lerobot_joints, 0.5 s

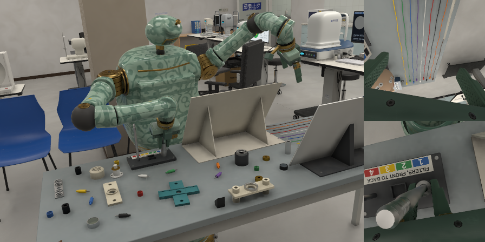R joints 94 39 -92 126 -107 104 -118, 312 -117 65, -43 6 -90, 15 99 0, 22. L joints 157 38 -139 86 160 -134 144, 503 399 314, -15 45 -88, -90 30 31, 110. Torso joints 230. Base. Camera 1423 -618 603, -83 44 -34, 49 87 -7
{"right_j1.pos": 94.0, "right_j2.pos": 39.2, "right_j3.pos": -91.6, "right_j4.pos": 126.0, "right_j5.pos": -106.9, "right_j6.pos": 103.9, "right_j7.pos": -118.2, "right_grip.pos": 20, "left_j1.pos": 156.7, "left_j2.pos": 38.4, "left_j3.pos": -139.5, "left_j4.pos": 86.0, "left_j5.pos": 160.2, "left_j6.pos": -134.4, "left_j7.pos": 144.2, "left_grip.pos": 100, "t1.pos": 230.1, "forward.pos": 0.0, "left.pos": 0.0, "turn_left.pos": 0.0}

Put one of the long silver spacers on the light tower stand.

{"right_j1.pos": 93.8, "right_j2.pos": 39.2, "right_j3.pos": -91.7, "right_j4.pos": 126.2, "right_j5.pos": -107.6, "right_j6.pos": 103.4, "right_j7.pos": -117.9, "right_grip.pos": 34, "left_j1.pos": 156.9, "left_j2.pos": 38.4, "left_j3.pos": -139.5, "left_j4.pos": 86.1, "left_j5.pos": 160.2, "left_j6.pos": -134.5, "left_j7.pos": 144.2, "left_grip.pos": 100, "t1.pos": 229.7, "forward.pos": 0.0, "left.pos": 0.2, "turn_left.pos": 0.0}
